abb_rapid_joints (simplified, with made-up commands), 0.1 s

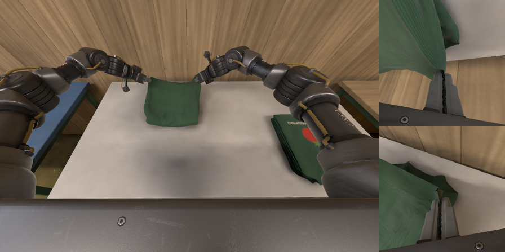R joints 82 16 -83 62 -45 -11 88, 770 -48 128, 55 45 -71, 63 -77 0, 3. L joints 83 35 -86 65 -44 3 79, 770 240 126, 55 -45 -71, 63 77 0, 2. Torso joints 696. Base. Head 0 55. Camera 123 0 580, 57 0 -82, 0 -100 0
T_ROB_R: MoveAbsJ [81.8,15.6,-82.9,61.8,-44.7,-11.0,88.0], v10, fine, tool0;
T_ROB_R: g_MoveTo 2.8;
T_ROB_L: MoveAbsJ [82.7,35.0,-85.6,64.7,-43.5,3.2,79.1], v10, fine, tool0;
T_ROB_L: g_MoveTo 2.1;
Set_torso [695.7];
Set_base [0.0,0.0,0.0];
Set_head [0.0,55.1];

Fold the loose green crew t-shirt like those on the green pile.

T_ROB_R: MoveAbsJ [85.0,19.6,-84.0,67.0,-44.2,-4.3,85.6], v300, fine, tool0;
T_ROB_R: g_MoveTo 5.4;
T_ROB_L: MoveAbsJ [85.6,38.0,-85.0,66.6,-45.3,10.9,74.2], v300, fine, tool0;
T_ROB_L: g_MoveTo 0.0;
Set_torso [694.1];
Set_base [-0.1,0.0,0.0];
